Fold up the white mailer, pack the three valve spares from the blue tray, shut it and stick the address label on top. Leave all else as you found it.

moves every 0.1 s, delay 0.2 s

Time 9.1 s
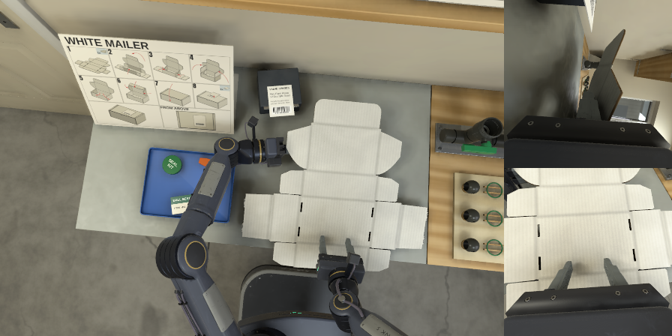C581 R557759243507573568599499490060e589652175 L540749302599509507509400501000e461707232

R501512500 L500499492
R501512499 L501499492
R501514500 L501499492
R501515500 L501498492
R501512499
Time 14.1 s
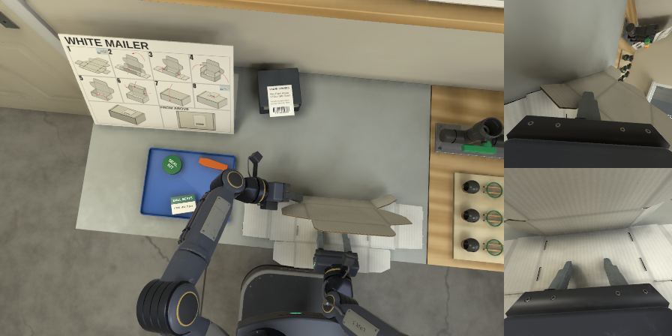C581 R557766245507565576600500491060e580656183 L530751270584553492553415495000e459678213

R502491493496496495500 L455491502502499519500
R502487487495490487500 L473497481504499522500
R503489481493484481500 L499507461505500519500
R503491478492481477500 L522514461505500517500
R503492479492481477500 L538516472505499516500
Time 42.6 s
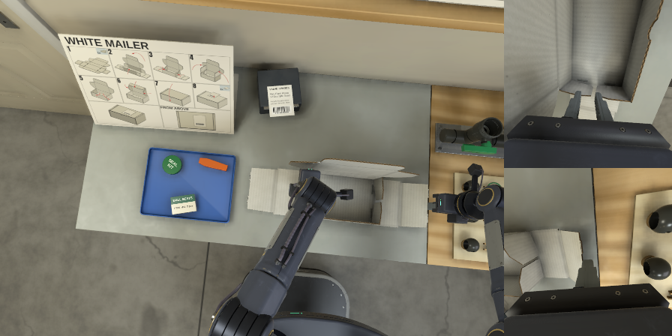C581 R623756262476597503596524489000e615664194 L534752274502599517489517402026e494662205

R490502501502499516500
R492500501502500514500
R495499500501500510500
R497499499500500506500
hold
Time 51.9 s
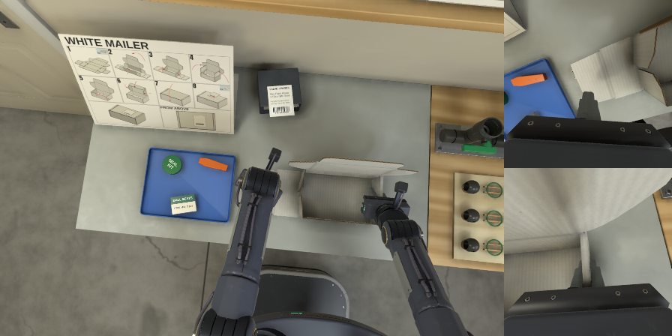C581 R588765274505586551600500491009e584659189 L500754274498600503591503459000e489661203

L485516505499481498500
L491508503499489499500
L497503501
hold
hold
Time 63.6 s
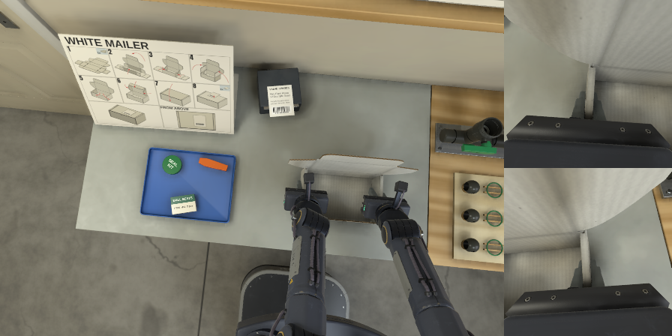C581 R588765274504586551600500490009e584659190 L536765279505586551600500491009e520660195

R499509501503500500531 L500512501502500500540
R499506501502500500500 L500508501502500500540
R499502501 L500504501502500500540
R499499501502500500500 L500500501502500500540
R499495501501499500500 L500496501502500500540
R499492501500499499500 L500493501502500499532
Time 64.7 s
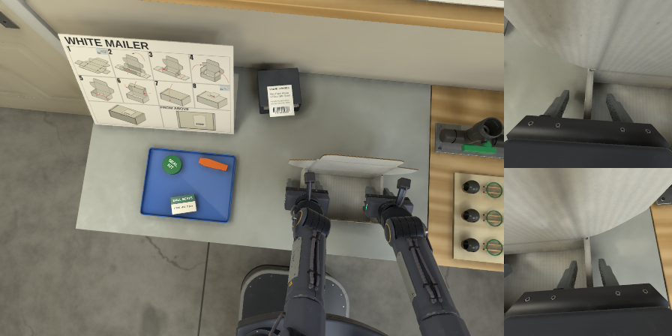C581 R588755273504588546600500492040e586655182 L536760279505585552600500491071e517657191

R527469487487498501500 L484460490491499500500
R528480494491488500500 L468473491491498501500
R523487503497477500500 L452486492491497501500e473496496
R520491507500471501500 L443493494492496500500
R520491507500469501500 L442494495492496500500
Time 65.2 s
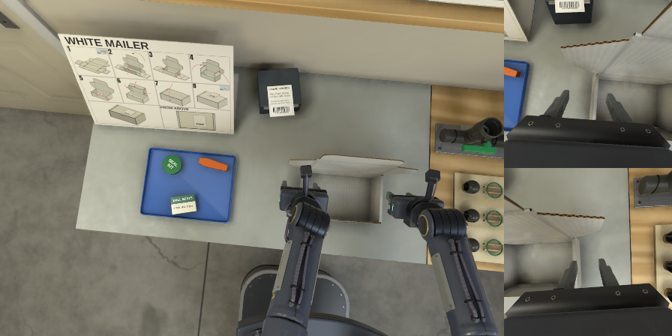C581 R598740269499595531600500503040e599653178 L526742275503592540600500493071e502652185

R520490506500470501500 L443496500493496500500
R520490506501470501500 L443498505494496500500
R519491507501469501500 L443501510495496500500
R517491507501469501500 L445502514496496500500
R513491508500470501500e509513522 L446503516496495500500
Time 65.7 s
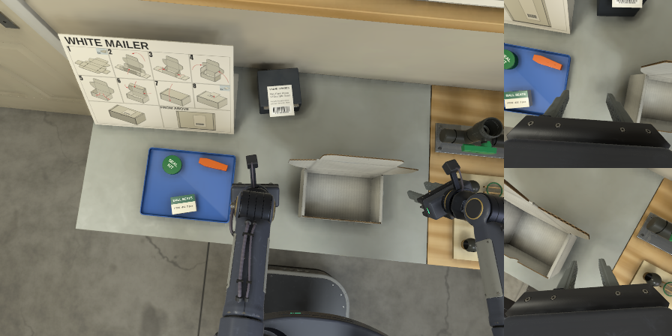C581 R609735273480595526583502556040e612657184 L495740276501596527600499500071e490653188

R509490508500470501500e506515524 L446503517497495500500
R502490510501470501500 L445503517497495500500
R497490511501470501500 L445504517496496501500
R491489513500469500500 L445506517496496501500
R487490513500472500500 L448511517497495500500
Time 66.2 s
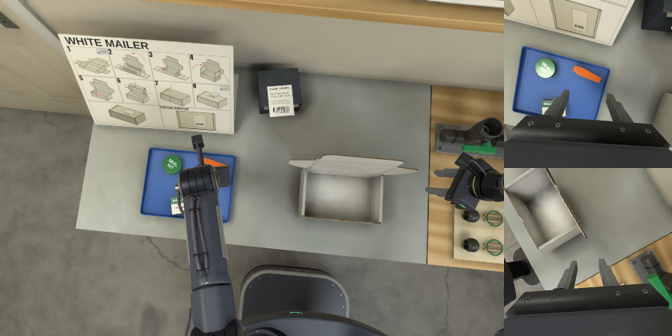C581 R614730278468594512541503591040e616665196 L466741285499598521600499509071e484661202

R490494508500482501500 L454518514497495500500
L464523510497496500500
R500499499 L476518507
L487510503500498500500
L495503501
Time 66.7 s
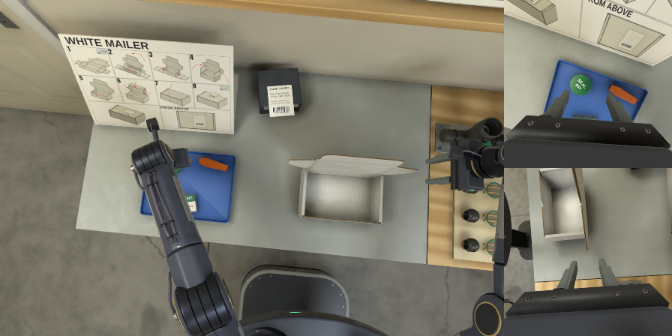C581 R610726282465594500509503600040e616672205 L443750293498599513599500516071e476674217

hold
hold
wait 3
L500499498
hold
hold
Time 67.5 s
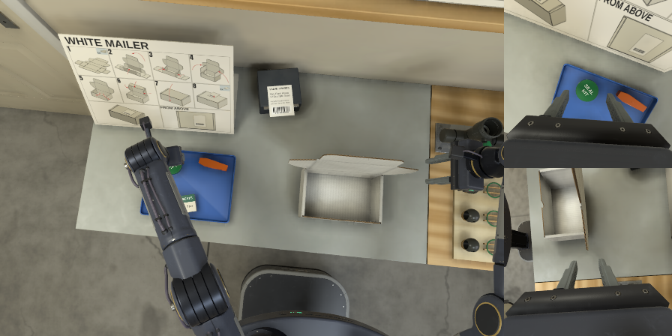C581 R610726282465594501510503599040e615672205 L441752294498599514599500517071e475675217

L500499499
hold
L500501499500500500506
L500511498e503505505
L500522498
L500525498
L500521498
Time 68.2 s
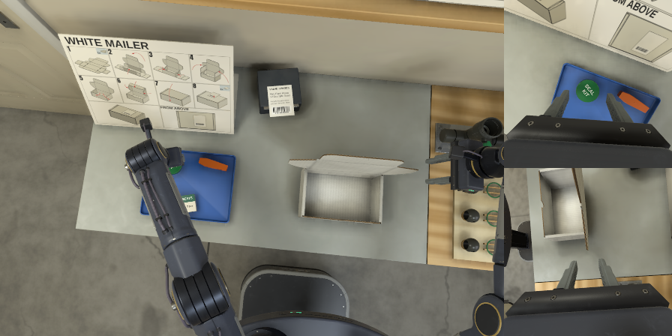C581 R610726282465594501510503599040e615672205 L440756294498599514599500517071e476676218

L500518498
L501516499
L501509499
hold
L500499499
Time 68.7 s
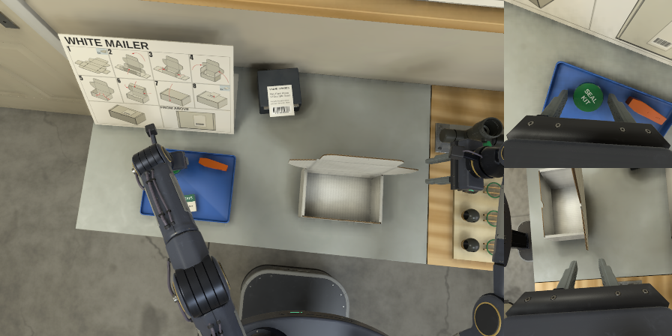C581 R610726282465594501510503599040e615672205 L440766293498599514599500517077e475678221

hold
L500499499500500500467
hold
hold
hold
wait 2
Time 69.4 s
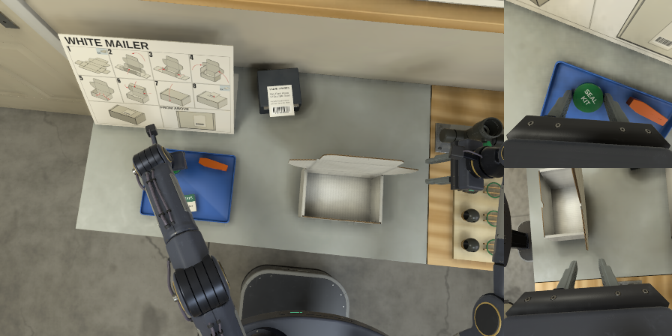C581 R610726282465594501510503599040e615672205 L440766293498599514599500517056e475678221

L501497499
L504485498500501500500
L509470496
L516458493500502500500
L524455489500503500500
L535460485500504500500
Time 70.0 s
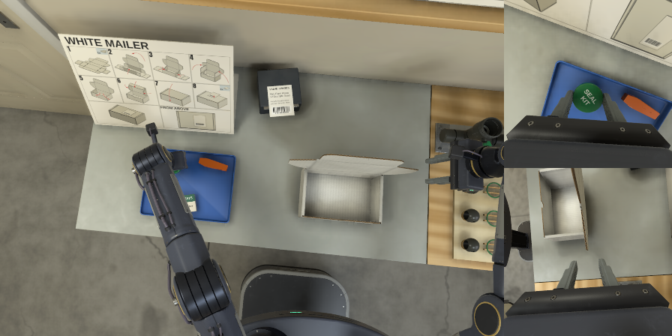C581 R610726282465594501510503599040e615672205 L443758292498599514599500516055e477673216

L543469482500505500500
L549481480500505500500
L552491478499505500500e519481476
L554496478499506500500e518484478
L553497478500506500500e515486478
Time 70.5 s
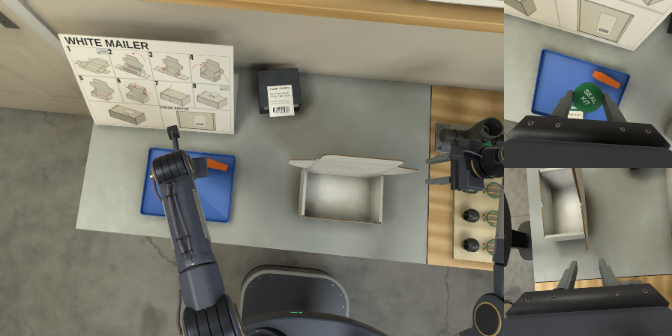C581 R610726282465594500510503599040e615672205 L464742284499599514600500508055e485660201

L554497478500506500500
L554497478500506500500
L554497480500505500500
L554498483500504499500
L555498487499503499500
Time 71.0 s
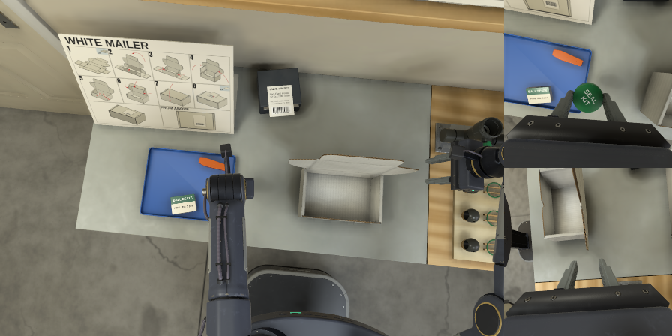C581 R610726282465594500510503599040e615672205 L492740272500599514600501497055e492654190

L556499491499502500500
L556499494500502500500
L556499495
L555499495
L557500495e533506503
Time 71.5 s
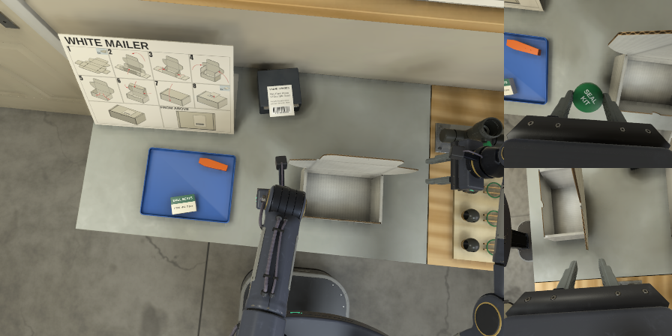C581 R610726282465594501510503599040e615672205 L522740267501599514600501492055e503654188

L557500495
L556499495500501500500
L556500496
L554501497500501499500
L547506499
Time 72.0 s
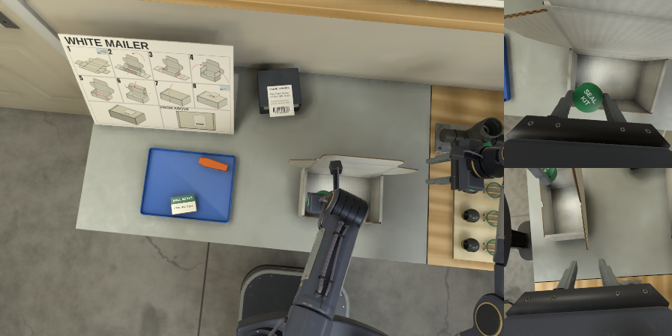C581 R610726282465594501510503599040e615672205 L552740264500599513600501492055e520658190

L536510501
L524510501
L512505500
L504501500
hold
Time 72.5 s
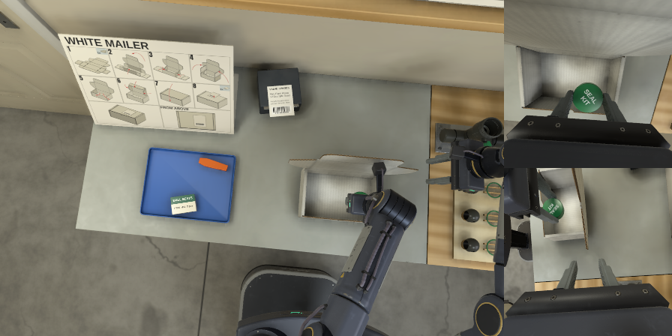C581 R610727282465594501510503599040e615672205 L572744264501599513600500491055e530664193

hold
hold
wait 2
L497500499
hold
L498499499
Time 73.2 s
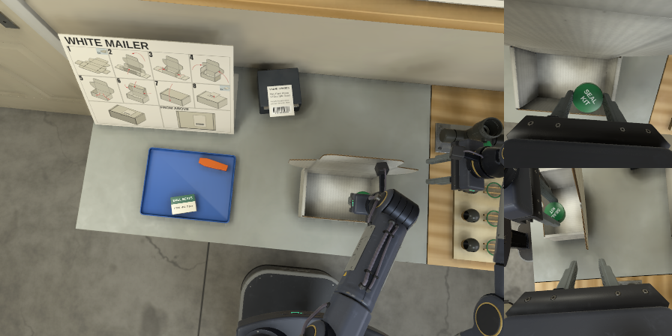C581 R610726282465594501510503599040e615672205 L573744264501599513600500491055e530665193

hold
hold
L499515499
L499532498
L499541498
L499540498
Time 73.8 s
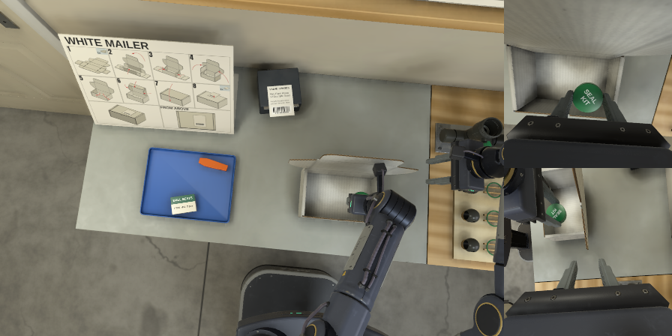C581 R610726282465594501510503599040e615672205 L573751264501599513600500491055e532666195

L499531499e511511506
L499521499
L499510499
hold
hold
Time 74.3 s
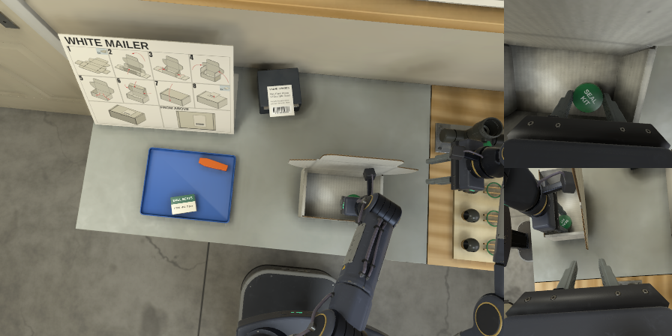C581 R610726282465594501510503599040e615672205 L573766264501599513600500491055e536670197

hold
L500499499501500500510
hold
L499499499500500500500
hold
hold
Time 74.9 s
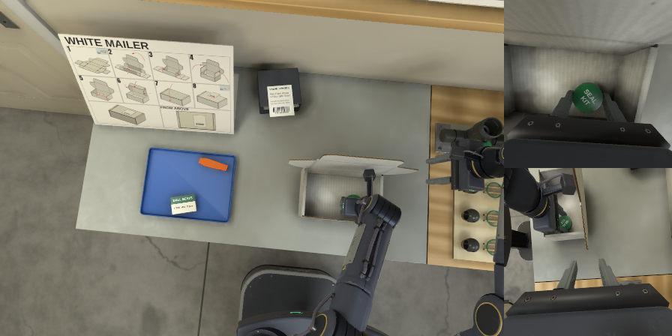C581 R610726282465594501510503599040e615672205 L573766264501599514600500491057e536670197

hold
L499491499
L499476499
L499460498
L499451497
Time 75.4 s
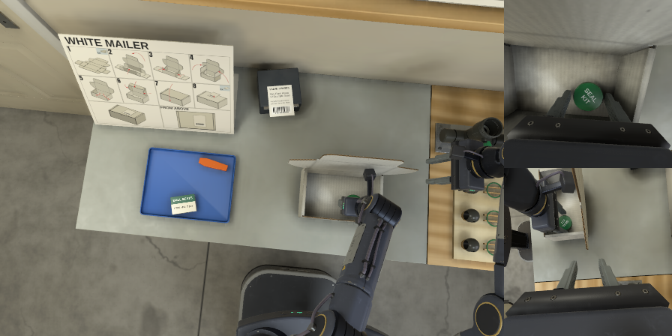C581 R610727282465594501510503599040e615672205 L573761264501599514600500491065e535669196

L491453496
L477459495
L462473496
L452488500
L445497503
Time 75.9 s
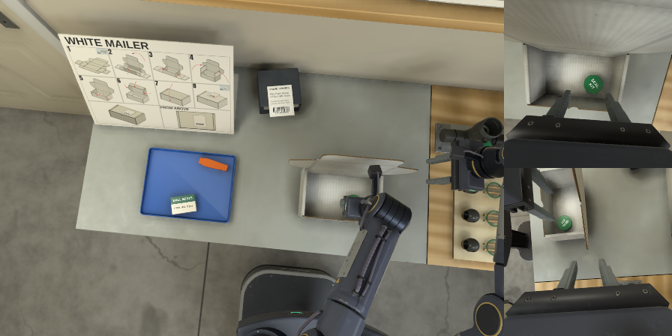C581 R610726282465594501510503599040e615672205 L564740262502599514600500491065e524660190

L446501504500499500500
L444500504
L446500503
L446500503501500501500e476494496
L446500503e478496496
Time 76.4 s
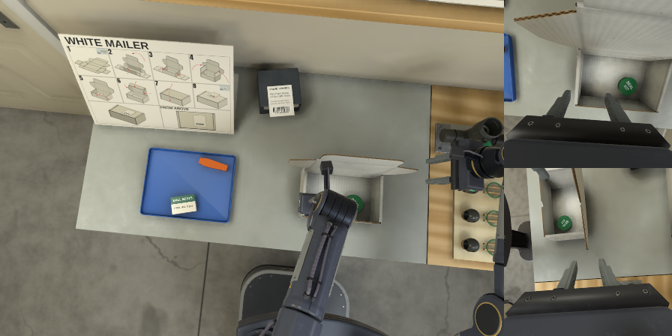C581 R610726282465594501510503599040e615672205 L535740265502599514600500492065e507654188

L446500503501499500500e477497498
L446500503
L445500502501498500500
L444501500502497501500
L447501498503497501500
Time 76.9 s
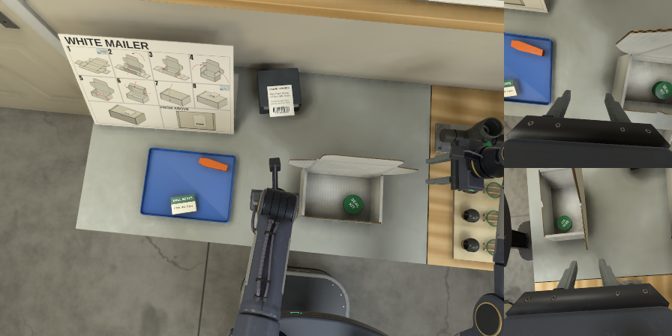C581 R610726282465594501510503599040e615672205 L506740267501599516600500494065e494652186

L446501497504496500500
L445501495504494500500
L446501494504494501500
L445501494505494501500
L446502494505494500500
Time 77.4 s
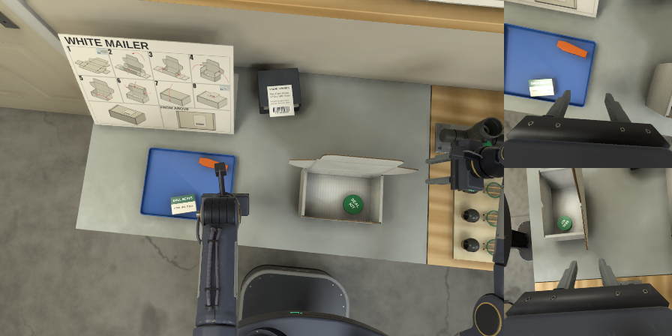C581 R610726282465594501510503599040e615672205 L478741266499598522600500502065e482652182

L449503494505494500500
L454504495504494500500
L463504496503496501500
L477502497502497501500
L489500498
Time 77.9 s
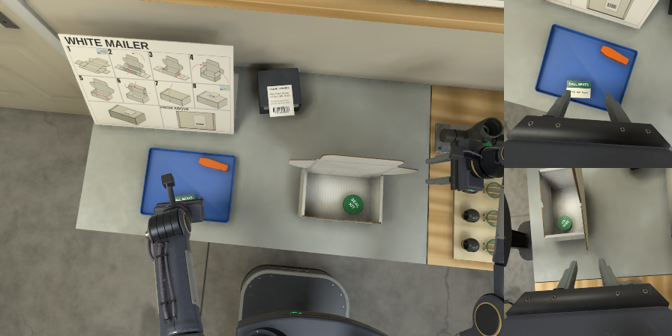C581 R610726282465594501510503599040e615672205 L452743264497596529599500512065e475653179

hold
L500500499501500500500
hold
hold
hold
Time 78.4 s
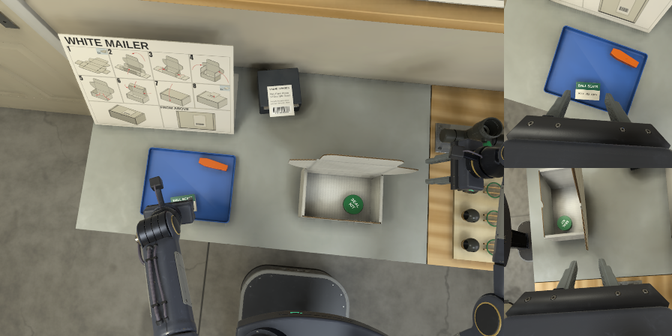C581 R610726282465594501510503599040e615672205 L449744264496595531599500513065e474653179

hold
hold
L502499499
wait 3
L500508499500500500528
L500518499
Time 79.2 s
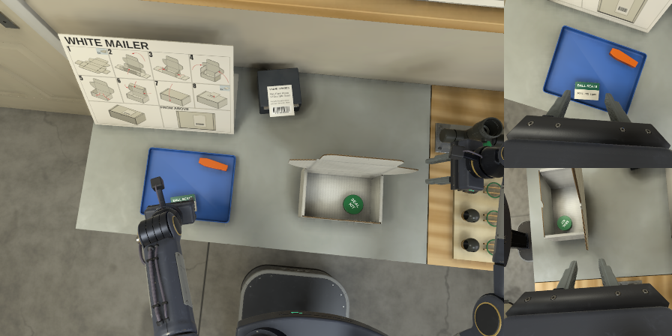C581 R610726282465594501510503599040e615672205 L450743264496595531599500513065e474653179

L501522500e507503516
L501521500500499500500
L501521500
L500520499
L500520498
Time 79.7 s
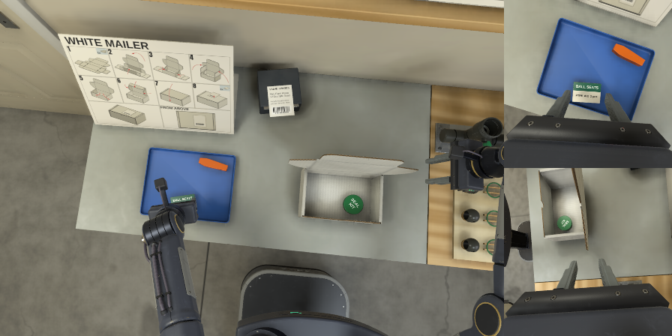C581 R610726282465594501510503599040e615672205 L450753264496595530599500514065e476654186

L501518499
L500518499
L500516499
L500509499
hold
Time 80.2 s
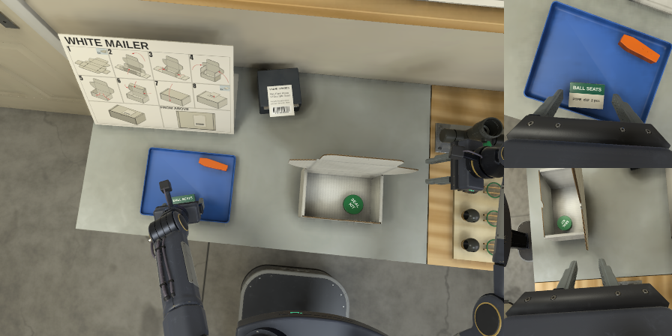C581 R610726282465594501510503599040e615672205 L450764264496595530599500514093e476657192

hold
hold
L500499499500500500496
hold
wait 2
L500499499500500500496
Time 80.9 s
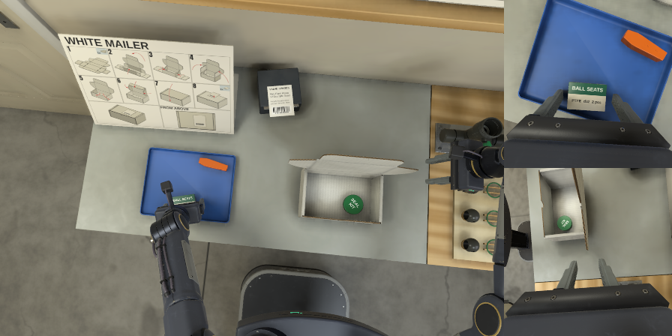C581 R610726282465594501510503599040e615672205 L450765264496595530599500514089e476657192

hold
L500500499500500500496
hold
L501499500500500500496
hold
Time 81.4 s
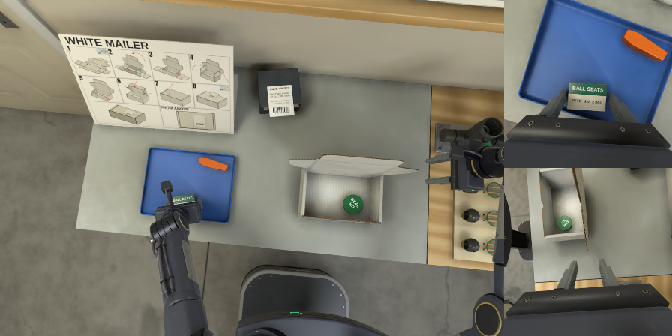C581 R610726282465594501510503599040e615672205 L450765264496595530599500514081e476657193

L500499499500500500496
hold
L500499499500500500496
hold
L500499499501500500496
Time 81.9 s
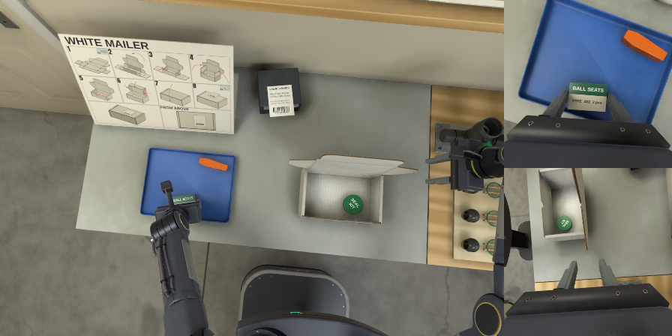C581 R610726282465594501510503599040e615672205 L450765264496595530599500514070e476657193

hold
hold
L500500499500500500506
L502492499
L505477500
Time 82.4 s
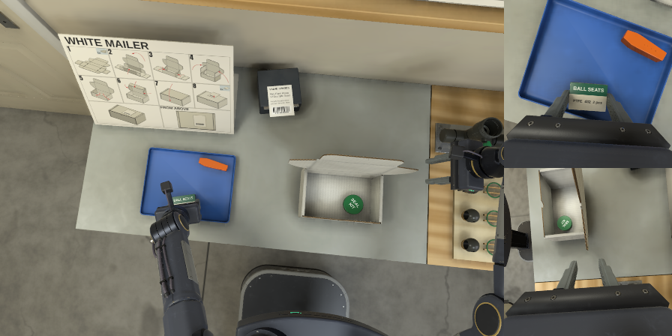C581 R610726282465594501510503599040e615672205 L450765264496595531599500514068e476657192

L512462501500501500500
L519453501500503500500
L530456501500504500500
L541465503500505500500
L551477504500506500500
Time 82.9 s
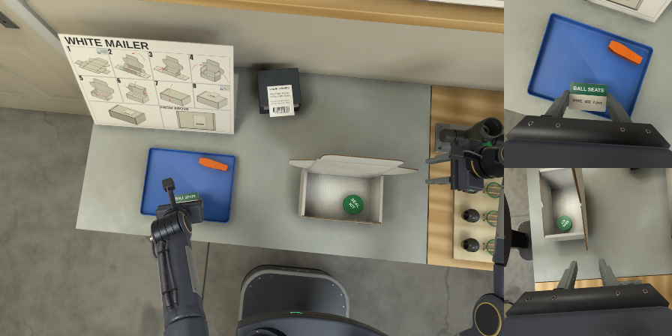C581 R610726282465594501510503599040e615672205 L456749265497595531599500511068e477652180

L555489504500506500500
L559494504500507500500
L557496504500507500500
L558497503500506500500e524499507
L558498502500505499500
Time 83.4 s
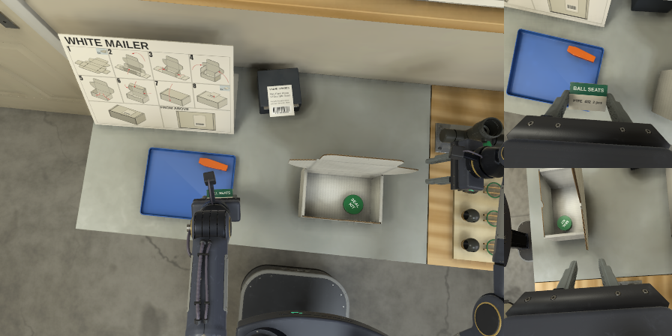C581 R610726282465594501510503599040e615672205 L484740267500595531600500500068e483651178

L558498500500504499500
L556498498
L559499496500502500500
L559499496
L557500496
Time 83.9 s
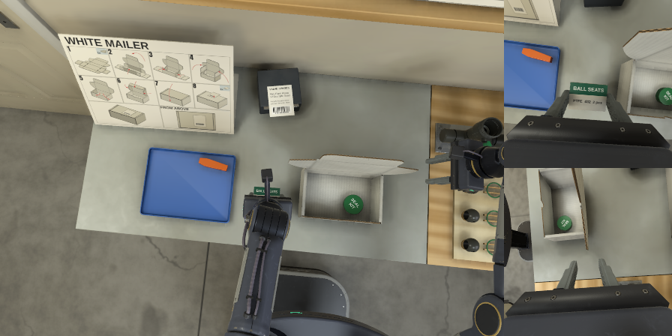C581 R610726282465594501510503599040e615672205 L515740267502595531600500493068e497651181

L557500496500501499500
L551504497
L544509500
L531511502
L518507501e518506504
